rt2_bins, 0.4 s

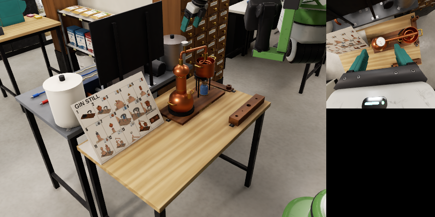R 843 -122 491, 38 -11 -92, -30 -95 -1, 75. Base. Camera 278 1081 921, 43 -71 -56, -87 -50 -4

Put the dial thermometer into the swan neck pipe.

0 122 130 152 128 128 128 0 128 128 128
